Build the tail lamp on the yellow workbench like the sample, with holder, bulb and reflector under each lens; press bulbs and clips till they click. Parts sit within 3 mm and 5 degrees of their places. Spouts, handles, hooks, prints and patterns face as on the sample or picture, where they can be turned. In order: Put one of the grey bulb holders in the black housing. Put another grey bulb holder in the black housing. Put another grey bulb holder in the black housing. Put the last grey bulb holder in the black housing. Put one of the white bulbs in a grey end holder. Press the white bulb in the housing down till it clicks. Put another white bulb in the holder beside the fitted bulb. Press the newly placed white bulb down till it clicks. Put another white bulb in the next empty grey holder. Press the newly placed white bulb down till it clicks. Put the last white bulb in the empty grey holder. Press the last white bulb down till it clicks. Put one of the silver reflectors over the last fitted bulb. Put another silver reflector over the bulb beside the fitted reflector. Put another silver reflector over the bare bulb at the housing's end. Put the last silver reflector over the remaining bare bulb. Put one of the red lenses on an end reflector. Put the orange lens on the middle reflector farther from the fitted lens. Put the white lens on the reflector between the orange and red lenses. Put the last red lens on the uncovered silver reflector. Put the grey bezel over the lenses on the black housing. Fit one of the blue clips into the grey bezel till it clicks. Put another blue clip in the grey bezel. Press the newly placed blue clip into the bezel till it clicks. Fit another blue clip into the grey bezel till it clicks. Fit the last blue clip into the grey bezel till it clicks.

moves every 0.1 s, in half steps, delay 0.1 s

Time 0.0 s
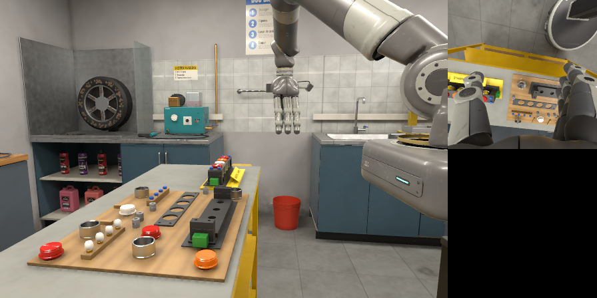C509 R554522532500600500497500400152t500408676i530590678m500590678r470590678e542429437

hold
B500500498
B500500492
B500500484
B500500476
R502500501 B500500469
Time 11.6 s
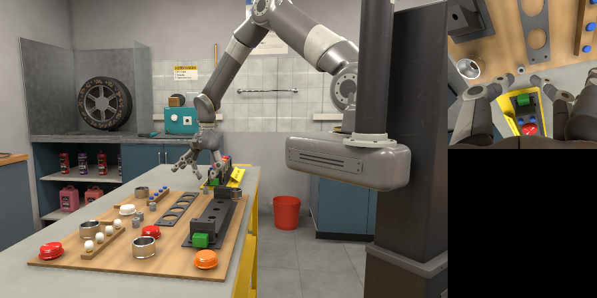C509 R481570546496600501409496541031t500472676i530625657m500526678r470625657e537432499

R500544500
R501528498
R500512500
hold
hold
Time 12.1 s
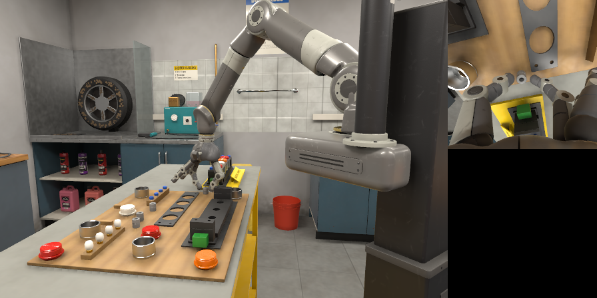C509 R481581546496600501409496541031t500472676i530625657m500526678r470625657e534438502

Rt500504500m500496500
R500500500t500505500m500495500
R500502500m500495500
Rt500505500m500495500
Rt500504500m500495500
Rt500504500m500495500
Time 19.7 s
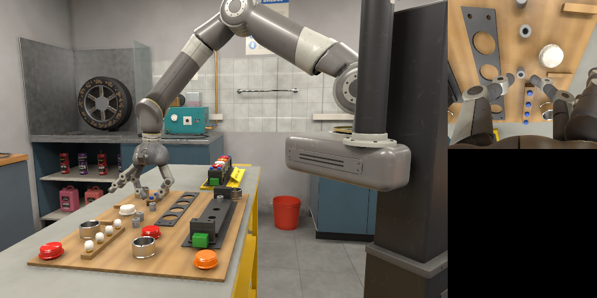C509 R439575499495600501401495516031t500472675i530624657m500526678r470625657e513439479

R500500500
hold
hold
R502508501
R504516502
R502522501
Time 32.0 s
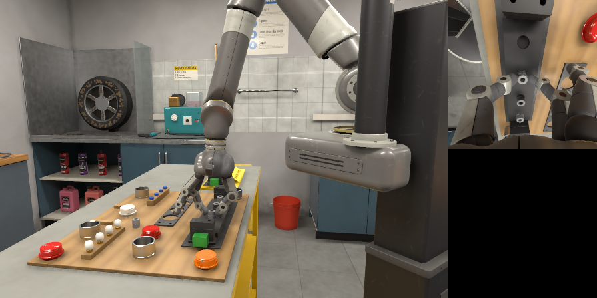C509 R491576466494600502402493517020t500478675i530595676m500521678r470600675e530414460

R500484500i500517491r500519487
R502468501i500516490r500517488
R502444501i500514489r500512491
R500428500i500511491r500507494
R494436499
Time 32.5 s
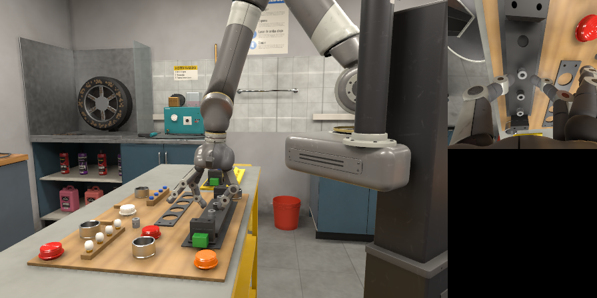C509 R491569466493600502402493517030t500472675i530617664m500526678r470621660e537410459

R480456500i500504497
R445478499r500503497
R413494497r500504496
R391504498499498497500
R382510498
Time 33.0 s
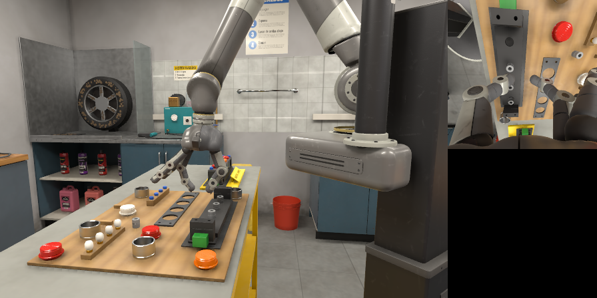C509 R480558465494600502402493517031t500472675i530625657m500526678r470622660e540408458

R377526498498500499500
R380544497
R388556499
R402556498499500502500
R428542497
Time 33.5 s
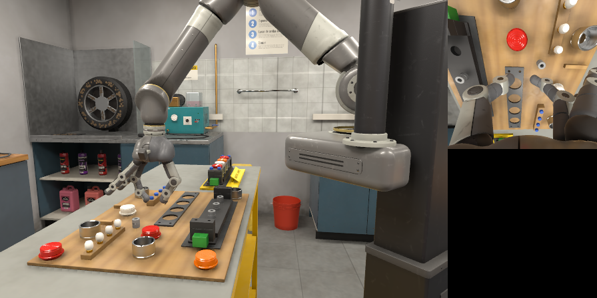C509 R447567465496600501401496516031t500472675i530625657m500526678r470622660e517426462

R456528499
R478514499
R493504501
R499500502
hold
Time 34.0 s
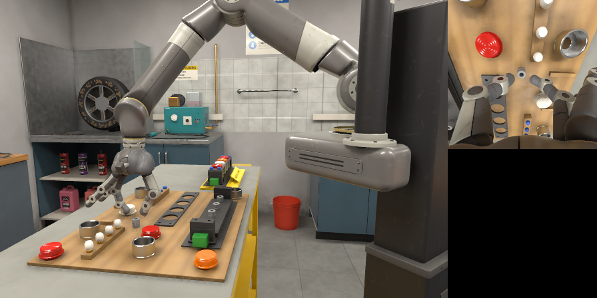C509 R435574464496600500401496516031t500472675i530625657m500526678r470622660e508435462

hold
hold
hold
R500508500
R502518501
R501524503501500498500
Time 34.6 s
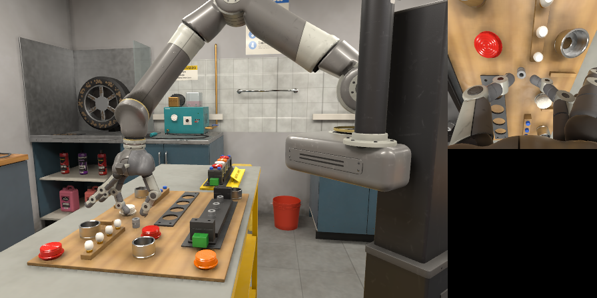C509 R435576464495600500401495516031t500472675i530625657m500526678r470622660e508436462

R499524502t500503500m500497500r500503497
R500520500t500504500m500496500
R500512500
R500504500t500504500m500496500
Rt500504500m500496500
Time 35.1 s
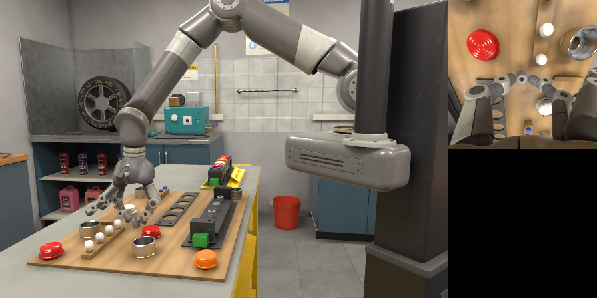C509 R435581465496600501401496516024t500475675i530625657m500522678r470621660e505439462

Rt500504500m500496500
Rt500504500m500496500
R500496500t500503499m500494498r500503497
R503484499t500510496i500496503m500483493r500500499
R508468497t500517493i500492506m500472487r500497503
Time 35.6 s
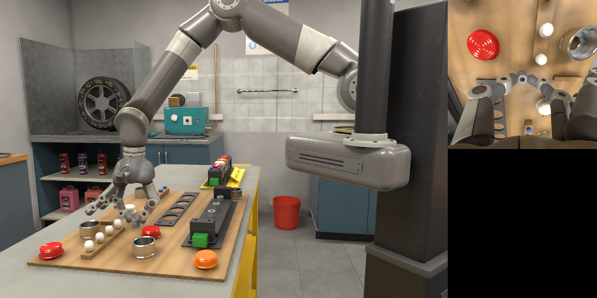C509 R435580465496600501401496516017t500479676i530625657m500519678r470620661e506439462

R536450490t500519492i500492506m500471486r500494505
R567446480t500519492i500492506m500471486r500494505
R596462470t500520492i500492506r500493505
R616484464i500492505
R623496463t500519492i500492505r500496503
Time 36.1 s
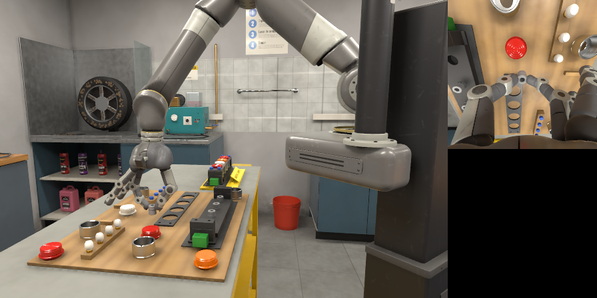C509 R452569459495600501401495516014t500480675i530612667m500517677r470611668e516425459

R623500464i500492505r500495503
R615502466i500492505r500496502
R601504468i500492505r500499501
R575510476i500492504r500497502
R549516485
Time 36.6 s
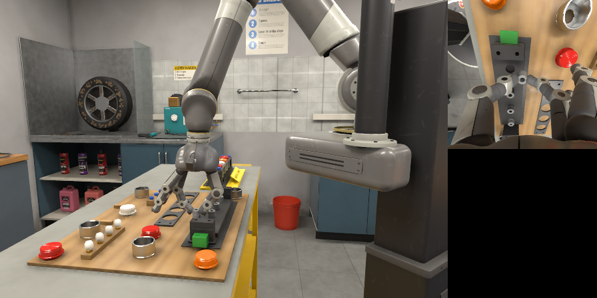C509 R483570450495600501401495516014t500480675i530600674m500517677r470607671e530413452

R523514493r500499501
R508508497i500498501
hold
Rr500502498
hold
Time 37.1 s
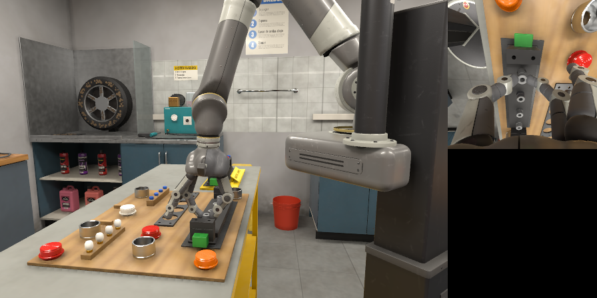C509 R488572449496600501401496516014t500480675i530595676m500517677r470606672e530412451

hold
Rr500496502
Rr500493504
hold
Rr500495503
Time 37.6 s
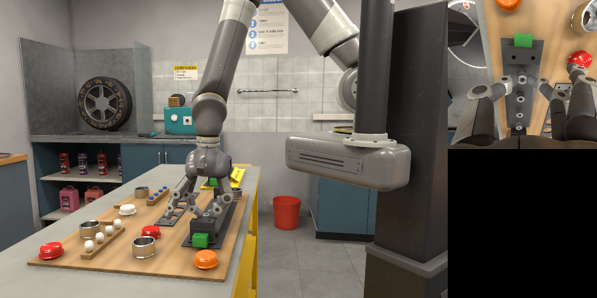C509 R488572449496600501401496516014t500480675i530595676m500517677r470602673e530412451

hold
R502504501
R502508501
R500510500
R500510500
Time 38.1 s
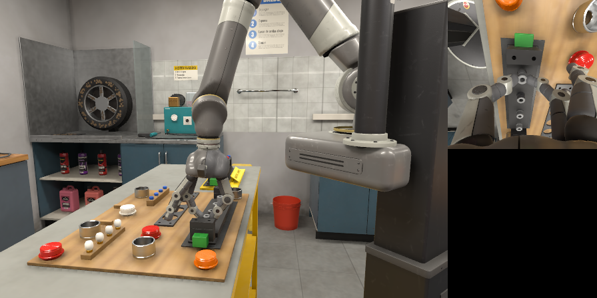C509 R488573449496600501401496516014t500480675i530595676m500517677r470598675e529413451

R500512500
R500514500
R500512500
R500508500
hold
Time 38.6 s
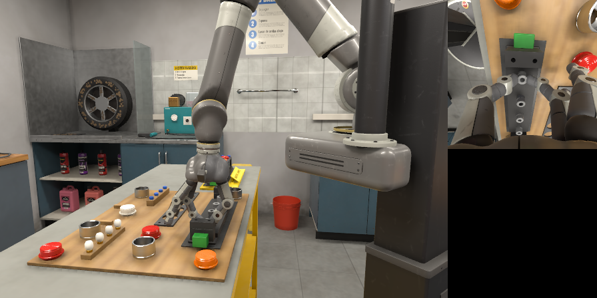C509 R488576448496600501401496516014t500480675i530595676m500517677r470598675e526415450

hold
R500502500t500514494m500478491
R500500500t500505498m500492497
Rt500499500m500501500
Rt500498500m500502500
Rt500497500m500503500
Rt500496500m500503500
R500498500t500494500i500514492m500505500r500513492
R502484501i500519489r500519488
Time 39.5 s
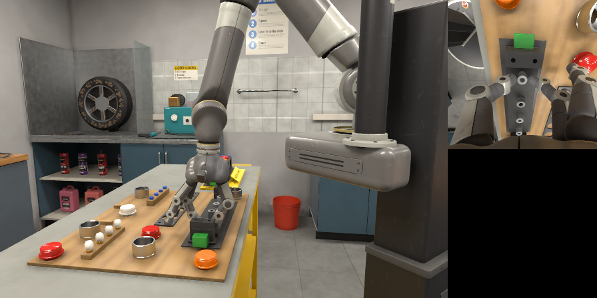C509 R488576448496600501401496516022t500476675i530595676m500522677r470599675e526415450

R502466501t500497501i500520488m500503501r500519487
R502442501i500517488r500512491
R500426500i500513490r500510492
R493436497t500505499i500506495m500492498r500505496
R479460493t500501500i500504497m500499500r500504496
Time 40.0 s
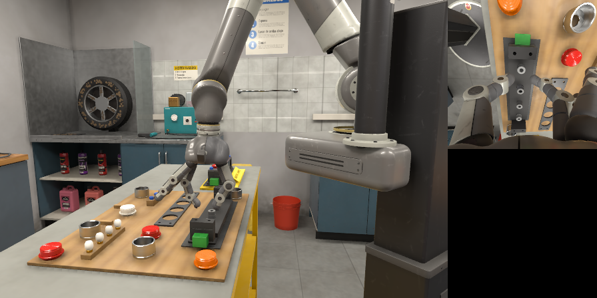C509 R488562448495600501401495516030t500472676i530623659m500525678r470622659e537408451

R444482478
R410494465r500501499
R392500456r500505496
R385500453499500502500r500505496
R384500455
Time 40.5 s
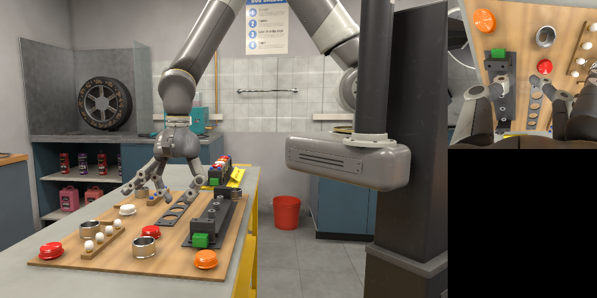C509 R467559440496600501401496516027t500473676i530624657m500524678r470623658e532411448

R382502454
R383514452
R385528453
R392542456
R405550462
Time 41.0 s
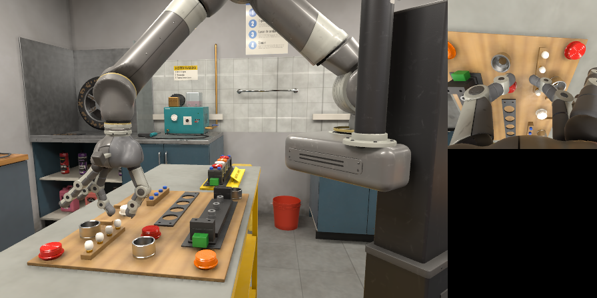C509 R434563427497600501401497516027t500473676i530624657m500524678r470624658e512427443

R429544473
R455530483
R478514494
R492504498
hold
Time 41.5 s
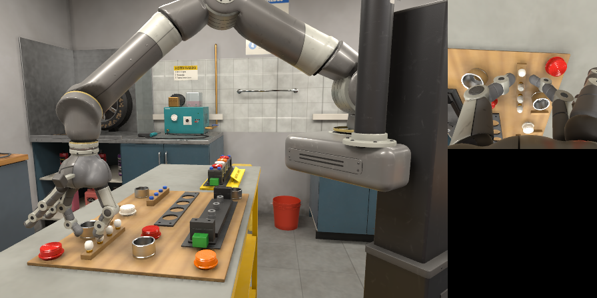C509 R420572422496600501401496516028t500473676i530624657m500524678r470623658e500443439

hold
hold
hold
hold
R502512501
R501524503
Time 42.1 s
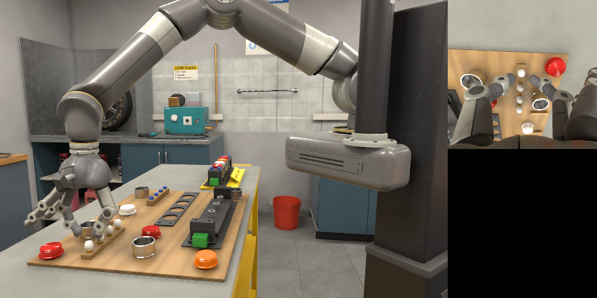C509 R420572422495600501401495516028t500473676i530624657m500524678r470624658e500443439

R501530503
R500528500t500504500m500496500r500501499
R501524498t500505500m500495500
R500516500t500505500m500495500
Rt500501500m500499500
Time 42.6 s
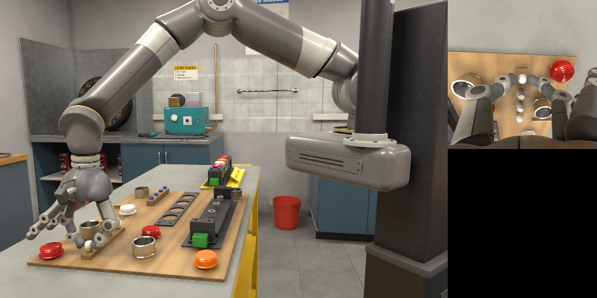C509 R420579422496600501401496516021t500476676i530624657m500521678r470623659e498447439

R500500500t500504499i500498501m500493498r500501499
Rt500503500i500500499m500498500r500502498
Rt500505499i500499501m500493498r500501499
R500498500t500509497i500495504m500486495r500498502
R500486500t500512495i500493506m500480491r500494505
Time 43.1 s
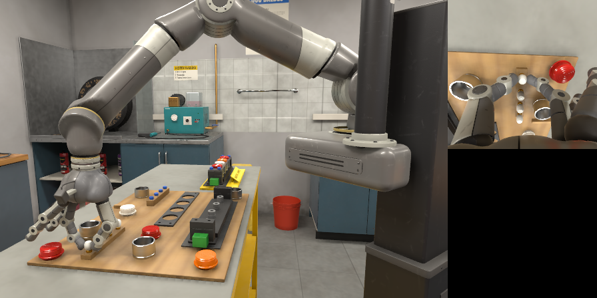C509 R420580422495600501401495516015t500479676i530624658m500518678r470622660e497447439

R504468502i500492506r500491507
R514444507t500513495i500492506m500480492r500491506
R532430513i500492506r500494504
R565440526i500492505r500498501
R595462538i500492505r500501499e559426534
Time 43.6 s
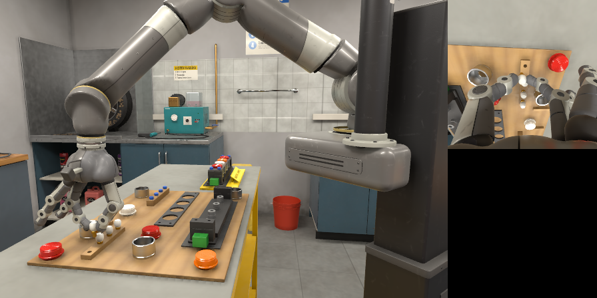C509 R423569423495600501401495516013t500480675i530613666m500517677r470607671e503438440

R609482544i500492505e561432535
R613496546499500497500i500492505e559440525
R616502545i500492504
R615500547i500493503
R615500547
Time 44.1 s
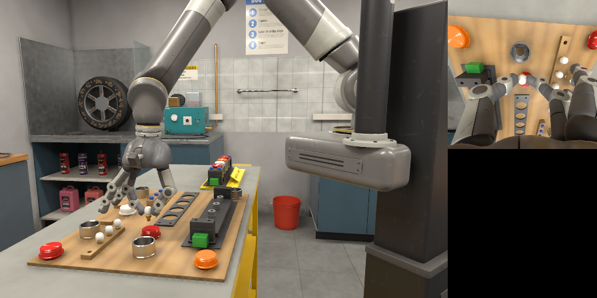C509 R456564436495600500401495516013t500480675i530599674m500516678r470602674e520420447

R614502544i500496502
R603506539
R590510535
R567518527
R543522518
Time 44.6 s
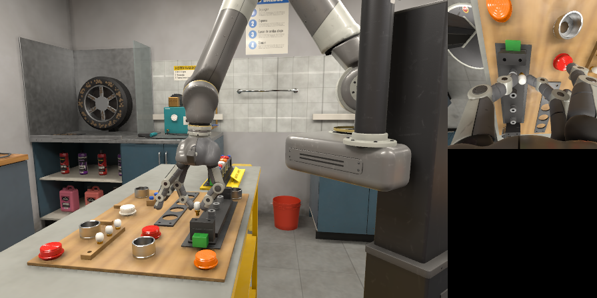C509 R482565446495600500401495516013t500480675i530594676m500516678r470602674e534410451

R520514509
R505506503
hold
R500500500
hold
hold
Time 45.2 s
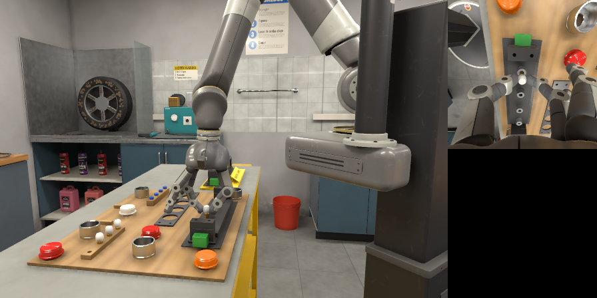C509 R488568449496600500401496516013t500480675i530594677m500516678r470602674e534410452

hold
R500502500
R500506500
R500510500
R500512500
R500510500
R500510500
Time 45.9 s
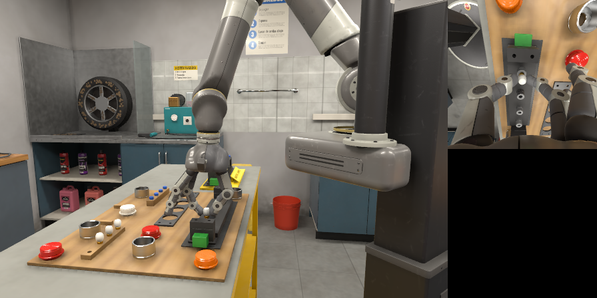C509 R488570449496600500401496516013t500480675i530594677m500516678r470602674e532411452

R500510500
R500508500
hold
hold
hold
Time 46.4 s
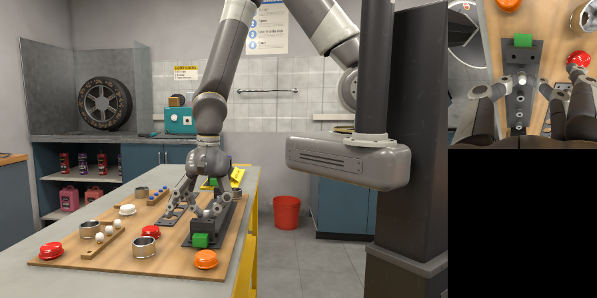C509 R488572449496600500401496516013t500480675i530594677m500517677r470602674e531412452

R500502500t500506498m500490496r500503498
R500500500t500500499m500499500r500501500
Rt500498500m500501500
Rt500497500m500502500
R502500501m500503500
Rt500498500i500502499m500503500
Rt500499500i500506497r500503498
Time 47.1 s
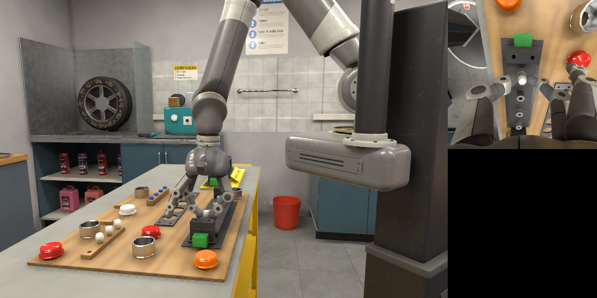C509 R488572449496600500401496516019t500477675i530594677m500519678r470603673e531412452

Ri500515492r500510493
R500498500i500517491m500501500r500513491
R500496500t500499500i500516490r500516488
R500488500i500515489m500501500r500512490
R500478500i500512491r500509493
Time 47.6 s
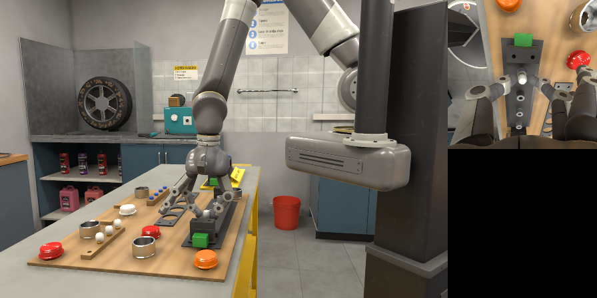C509 R488571449496600500401496516022t500476675i530612667m500522678r470615665e531412452

R500474500t500504500i500509492m500495500r500505495
R500474500m500495500
R500482500i500502498m500495500
R500490500t500504500m500495500
Rt500504500m500495500r500501500
